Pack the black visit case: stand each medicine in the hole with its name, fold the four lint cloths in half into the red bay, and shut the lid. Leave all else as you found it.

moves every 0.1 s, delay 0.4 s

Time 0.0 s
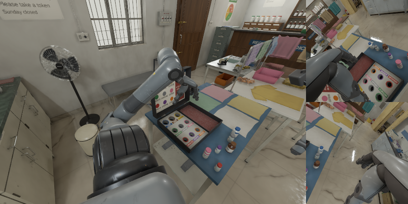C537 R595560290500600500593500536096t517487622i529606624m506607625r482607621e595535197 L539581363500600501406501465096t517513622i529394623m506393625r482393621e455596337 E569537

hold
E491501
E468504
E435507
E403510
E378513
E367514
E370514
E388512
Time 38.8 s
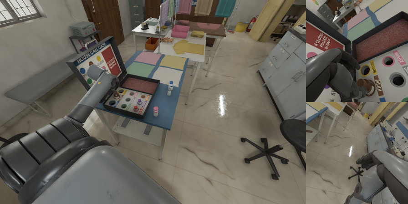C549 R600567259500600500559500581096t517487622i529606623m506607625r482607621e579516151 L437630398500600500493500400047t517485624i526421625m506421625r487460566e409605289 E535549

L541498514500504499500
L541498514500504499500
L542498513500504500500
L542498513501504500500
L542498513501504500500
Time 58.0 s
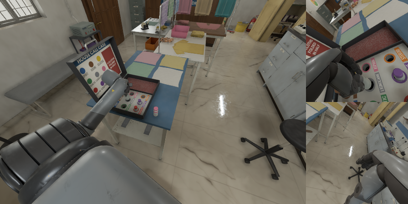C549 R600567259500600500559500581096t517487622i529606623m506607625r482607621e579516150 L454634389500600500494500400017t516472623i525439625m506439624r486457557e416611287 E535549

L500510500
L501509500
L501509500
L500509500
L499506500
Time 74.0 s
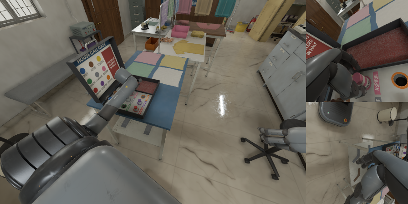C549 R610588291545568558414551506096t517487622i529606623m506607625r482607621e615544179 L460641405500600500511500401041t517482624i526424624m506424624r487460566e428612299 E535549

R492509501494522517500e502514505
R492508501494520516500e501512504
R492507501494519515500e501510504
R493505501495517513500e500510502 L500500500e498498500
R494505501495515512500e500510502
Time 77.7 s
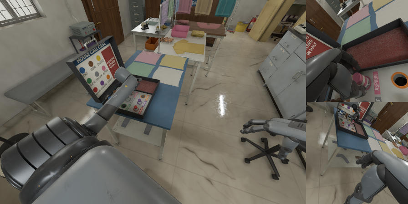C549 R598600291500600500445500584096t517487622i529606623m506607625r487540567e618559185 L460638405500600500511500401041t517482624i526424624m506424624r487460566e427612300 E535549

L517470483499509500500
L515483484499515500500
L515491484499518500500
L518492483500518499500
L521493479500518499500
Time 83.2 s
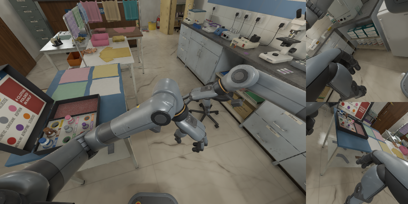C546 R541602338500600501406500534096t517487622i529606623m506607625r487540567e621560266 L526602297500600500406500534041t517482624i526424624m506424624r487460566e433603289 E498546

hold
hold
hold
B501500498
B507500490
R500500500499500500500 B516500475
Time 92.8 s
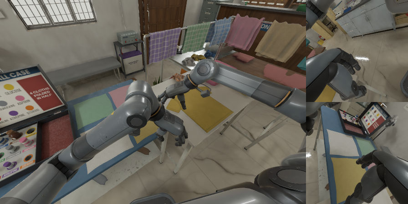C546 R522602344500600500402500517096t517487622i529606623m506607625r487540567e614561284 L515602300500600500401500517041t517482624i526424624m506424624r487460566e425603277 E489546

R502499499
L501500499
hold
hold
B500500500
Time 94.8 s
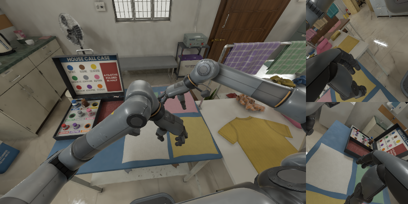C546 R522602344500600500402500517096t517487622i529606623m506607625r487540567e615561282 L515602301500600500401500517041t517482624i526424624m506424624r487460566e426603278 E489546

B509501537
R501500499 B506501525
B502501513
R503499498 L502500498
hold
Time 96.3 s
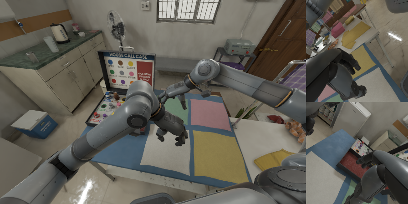C546 R523602344500600500402500517096t517487622i529606623m506607625r487540567e613561287 L515602300500600500401500517041t517482624i526424624m506424624r487460566e424603277 E489546

R500516500e500517500 L500516500e500517500
R500521500e500521500 L500522500e500521500
R500525500e500522500 L500525500e499522498
R500524500e500521500 L500523500e499521498
R500520500e500520500 L500520499e500519500
R500518500e500519500 L500519499e500519501
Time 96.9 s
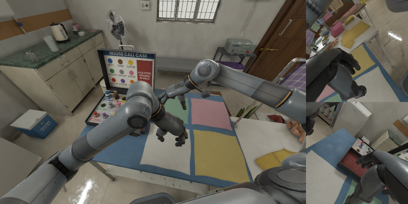C546 R523603344500600500402500517096t517487622i529606623m506607625r487540567e613561287 L515603301500600500401500517041t517482624i526424624m506424624r487460566e424604277 E489546

R500520500e500520500 L500520500e500520500
R499520500e500520500 L500519501e500520500
R499519500e500520500 L500519500e500520500
R500519499e500520500 L500519499e500520500
R500519499e500519500 L500519499e500520500
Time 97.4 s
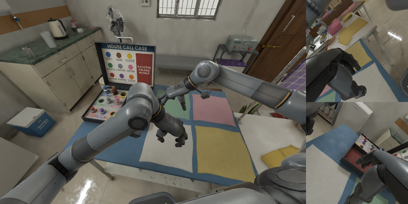C546 R523604344500600500402500517096t517487622i529606623m506607625r487540567e613561286 L515604300500600500402500517041t517482624i526424624m506424624r487460566e423604277 E489546

R500516500e500518500 L500516500e501519502
R500510500e500514501 L500510500e502514503
hold
hold
hold
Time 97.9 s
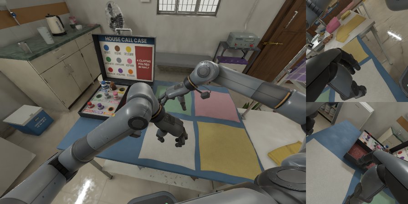C546 R523604344500600500402500517096t517487622i529606623m506607625r487540567e613561286 L515604300500600500401500517041t517482624i526424624m506424624r487460566e424604276 E489546

L499501500
hold
R500502500t500504501i500496501m500496500 L500502500t500505500i500495500m500495500
R500505500t500510502i499491501m500490500 L500505500t500508500i501493500m500492500
R501509499t500511501i499489501m500488500 L500509500
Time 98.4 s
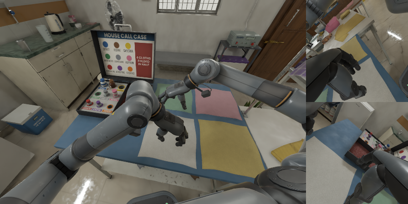C546 R523602344500600500402500517096t517487622i529606623m506607625r487540567e613561287 L515602300500600500402500517041t517482624i526424624m506424624r487460566e424603277 E489546

R501513499500501500500t500512501i499488500m500488500 L500513499500501500500m500497500
R501515499t500512500i499489500m500488500 L499515499
R502516499i499494500m500493500 L499515500500501499500
R502515499500501501500t500507500r500500499 L499515500
R501515499t500501500i500499500m500499500r500500501 L499516500
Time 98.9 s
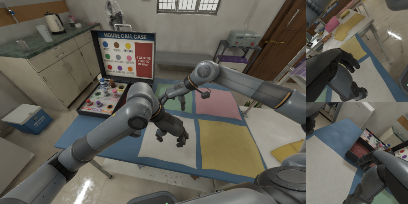C546 R523605344500600500402500517085t517496624i528597625m506598625r487540567e613561286 L515605301500600500402500517054t517488624i527418624m506418624r487460566e423604276 E489546

R501515499t500501500m500499500r500500501 L500516499
R501515499t500512499i500494500m500493499r500500499 L500515499500501500500
R501516499501501500500t500502500i500497500m500496500r500500499 L499515500
R501516500t500507500i500496500m500496500 L499515500500501499500
R501515499500501501500t500496500i500499500m500500501r500500501 L500515499
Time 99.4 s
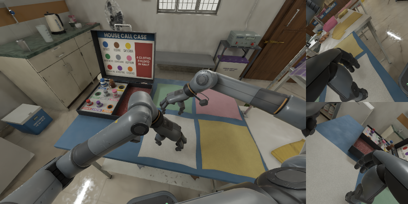C546 R524613343499600500402499519063t517508624i527587625m506588625r487540566e614564284 L514613300501600500402501519056t517489624i527417624m506417624r487460566e421607272 E489546

R501515500i500500499 L500515500
R501514500500500500500i500501500m500501500 L500514500
R500510500 L500511500
R500506499 L500506500
R500503499
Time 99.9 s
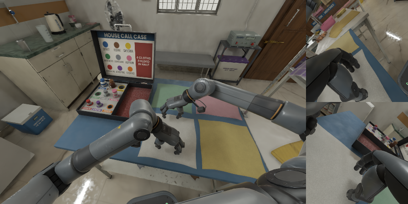C546 R524622343499600500402499521052t517514624i527582625m506582625r487540566e614567283 L514622300501600500402501520056t517489624i527417624m506417624r487460566e419609269 E489546

hold
hold
R500501500 L501501500
R499502500 L502502500
R499503500 L501503500
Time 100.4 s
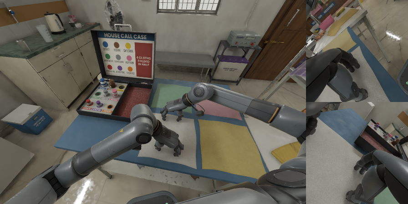C546 R524627343499600500402499521057t517511623i527583625m506583624r487540567e613569283 L514627300501600500402501520056t517489624i527417624m506417624r487460566e418610267 E489546

R500505500 L500503500
L500503500
hold
hold
R500503500t500507500i500495500m500495501 Lt501493500i499506500m500505500
R500502500t500512500i499489500m500489500 Lt501488500i499511500m500511500
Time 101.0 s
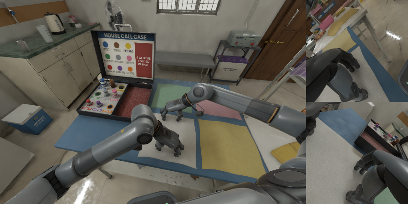C546 R524627343499600501402498521057t517510623i527583625m506582624r487540567e613570283 L515627300501600500402501520057t516490624i527417624m506417624r487460566e419610267 E489546

Rt500513500i499488500m500488500 Lt501487500i499512500m500512500
Rt500511500i499493500m500501500 L500502500t500499500i499506500m500508500
Rt500503500i499494500m500505500 Lt500494499i500499500m500500499
Ri500498500m500497500r500500499 Lt501489499i500501500m500500499r500500497
Rt501505499i500496499m500492499r500500497 Lt501486499i500502500m500501499
Rt501508499i500495499m500490499 Lr500500497
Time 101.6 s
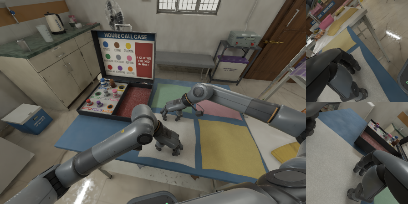C546 R524627343499600500402499521041t517517624i526574625m506576625r487540567e613569283 L515627300501600501402501520045t517488624i526427624m506426625r487460566e419610267 E489546

Rt501509499r500500497 Lt501489499i500503500m500503500r500500497
R501502500t501509498i500497499m500495499r500500497 Lt501491499i500503500m500503500r500500497
Rt501509498i500497499m500497499r500500497 Lt501491499i500503500m500503500r500500497
Rt501508499i500497500m500497500r500500497 Lt501492499i500504500m500503500r500500497
Rr500500497 Li500504499m500503500
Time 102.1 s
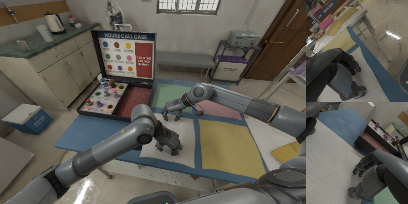C546 R524627343499600500402499521033t517520624i525568624m506572624r487540565e613569283 L515627300501600500402501520035t516481623i526430624m506429623r487460563e419610267 E489546

Rt500506499i500498500m500498500 Lt500496499i500505499m500504500r500499498
Ri500497500m500498500r500501497
Rt500503500i500498500r500501498 Lt500499500r500499499
Rt500501500i500499500r500502499 Lt500501501r500498499
Rt500499501m500500501r500501502 Lt500502501i500502500r500499501
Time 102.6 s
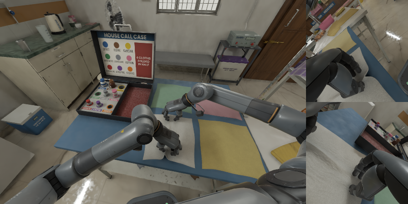C546 R524627343499600500402499521022t517526623i525563624m506565623r487540560e613569283 L515627300502600500402501520021t518471622i525433624m506433623r487460559e419610267 E489546

Rr500500503 Lm500499501r500500502
Rr500499504 Lt500503501r500501504
R500500500r500499504 L500500500r500501504
R500497500t500499500 L500497500r500501504
R500495501r500499502 L500495500
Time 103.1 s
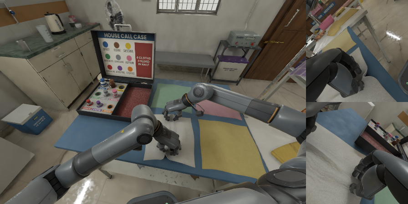C546 R524627343499600500402499521018t517529623i525562624m506564624r487542559e613569283 L515627300502600500402502520017t517469622i525436624m506436623r487458558e419610267 E489546

Rt500499500r500499502 Lt500503500i500495500m500497500r500501505
Rt500498501i501506501m500504501r500499504
Rt500498501m500504501r500500503 Lm500497500
Rm500504500
Rt500499500i500502500
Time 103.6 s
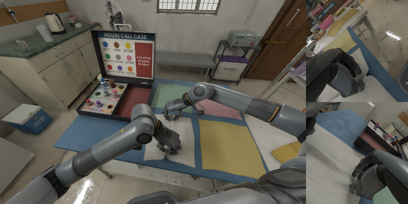C546 R524625343499600500402499521018t517528623i525562624m506564624r487540563e613569283 L515626300501600500402501520020t517472623i525437624m506435624r487459563e419610267 E489546

Rt500496500i500504500m500504500 L501500500500500501500t500506500i501494500m500494500
R499500500500500498500t500491500i501510500m500509500 L502500500500500502500t500512500i501489500m500488500
R498500500t500486500i501514500m500514500 L502500500t500514500i501487500m500486500e505501502
Rt500488500i501512500 L502500500e504502500
R499500500 L502500499
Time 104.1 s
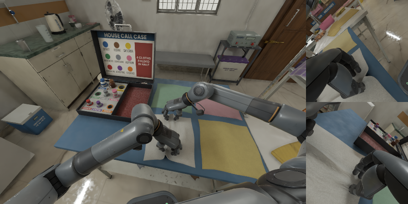C546 R524625343499600500402499521026t517526624i525568625m506568625r487540567e613569283 L515626300501600500402501520027t517474623i525432624m506432624r487460567e419610267 E489546

R499500500 L503500499
R499500500
L501500500
hold
hold
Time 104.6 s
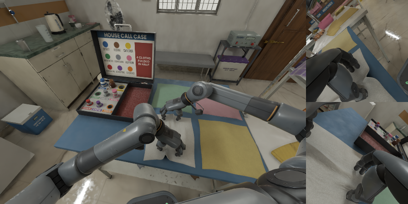C546 R524625343501600500402501520056t517511624i527583625m506583625r487540567e613569284 L516626300500600500402500520055t517489623i527418624m506417624r487460567e421610268 E489546

R498502500500498499500 L501502499500498501500
R496505500500496499500 L501504499500497501500
R497505500 L500505500
R499504500 L500504500500499500500
Li500499501
R500504500499500499500m500503501
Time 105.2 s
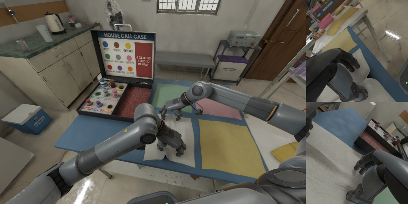C546 R523626343501600500402501519056t517511624i527583625m506583625r487540567e612569285 L517626300499600500402499519056t517489623i527418624m506417624r487460567e421610268 E489546

L499503501500500501500m500499501
Rm500504501
Rt500504500i500497500m500499501 Lt500496500i500502500m500502500
Rt500509500i499492500m500492501 Lt500491500i499508500m500508500
Rt500512500i499488500m500489501 Lt500487500i499512500m500512500
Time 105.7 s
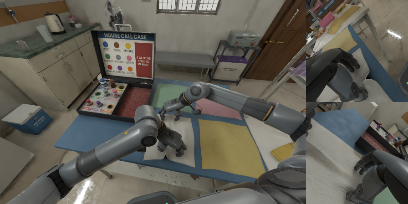C546 R522627344501600500401501517055t517511624i527582625m506581624r487540567e611570286 L517627300499600500401499517055t517489623i527418625m506417624r487460567e421610268 E489546

Rt500507500i499492500m500493500 Lm500512500
Rt501506499i500498500r500500499 Lt500498500i500503499m500500499r500500499
Rt501511498i500496499m500490498r500500497 Lt501492499i499508499m500502499r500500497
Rt501515496i500494498m500488497 Lt501486497i499512498m500504498
Rt501513497i500493498r500500497 Lm500506499r500500497
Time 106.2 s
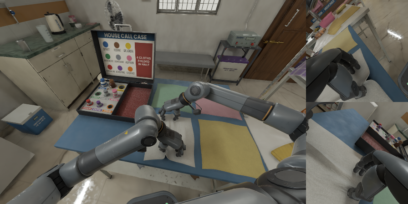C546 R522626344501600500401501517040t517519624i526573625m506577625r487540567e611570286 L518627300500600500402500517040t517480623i526421625m506426624r487460567e421610268 E489546

Rt501509498i500495499m500491498r500500497 Lt501491498i499512498m500505499r500500497
Ri500495500r500500497 Lt500495499i499510499m500504500r500500497
Rt500500501i500496500m500498500r500500497 Lr500500497
Rt499497501m500500501r500500497 Lt500499500m500502500r500500497
Rt499496502i500497500 Lt500501501
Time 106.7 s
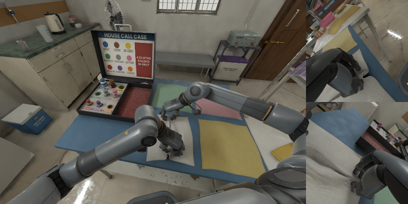C546 R522627344501600500401501517016t518535621i525568623m506566622r487540563e611570286 L517627300500600500401500517020t518466621i526427624m506432623r487460564e421610268 E489546

Rt499495501m500501501r500501498 Lt500504502i500505500m500500501r500499498
Rt499496501i500498500m500501501r500502500 Lt499505502i500504500m500499501
Rt500497501r500501501 Lr500498500
Rt500497501i500498500r500500503 Lt499503501r500499501
Rr500499503 Lm500500501r500500503
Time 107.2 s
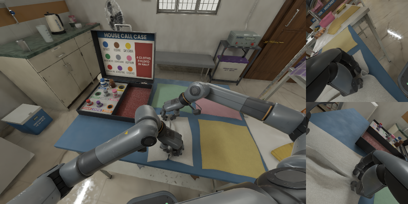C546 R522627344501600500401501517015t518534622i525567624m506564623r487540559e611570286 L517627300499600500401499517014t518464621i526431624m506435623r487460559e421610268 E489546

Rr500499503 Lt500502501r500501503
Rt500498500i500499500r500499503 Lr500501503
Lr500501503
Rr500500502
Lr500500502
